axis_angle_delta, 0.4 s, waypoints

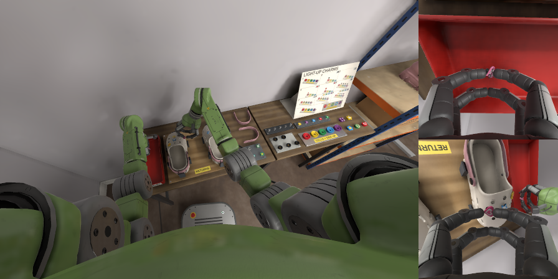R 507 94 136, -14 44 -88, 2 90 45, 13, tips 19 -14 131, 18 15 131, -18 6 131, -18 -6 131. L 500 350 12, -3 14 -99, -98 -18 0, 10, tips 19 15 131, 18 -11 130, -18 -7 130, -18 6 130. Base. Head -5 60. Camera 101 -4 778, 50 -4 -87, -9 -100 0

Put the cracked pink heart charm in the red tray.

right position: -0.2 2.6 -2.0; rotation: 0.59 -0.39 0.70 4.6; gripper: 0.0; thumb: 0.0 1.2 -0.7; index: 0.4 -1.7 -1.0; middle: 0.0 -1.6 -1.0; ring: 0.0 1.6 -1.0
left position: -0.1 -0.4 4.8; rotation: 0.35 -0.94 0.06 0.1; gripper: 2.1; thumb: 0.0 0.7 0.0; index: 0.0 -0.8 0.0; middle: 0.0 -1.0 0.0; ring: 0.0 1.0 0.0
base: 0.0 0.0 0.0
head: 0.2 0.0
